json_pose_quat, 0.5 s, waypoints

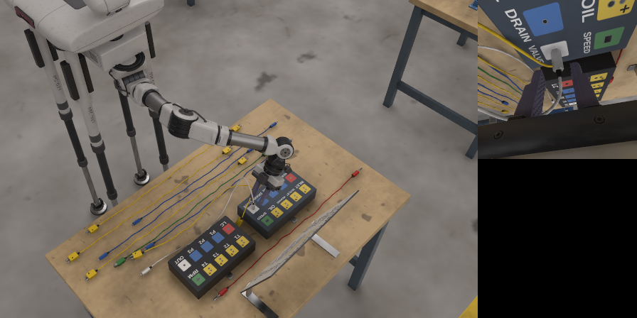R 861 74 112, 0 -55 -83, 100 0 0, 32. Base. Camera 1579 -740 1649, -45 45 -77, 69 72 1
{"arm": {"position": [0.861, 0.074, 0.112], "rotation": [0.204, 0.678, 0.677, -0.202], "gripper": 0.032}, "base": [0.000, 0.000, 0.000]}

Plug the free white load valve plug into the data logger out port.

{"arm": {"position": [0.860, 0.102, 0.181]}}
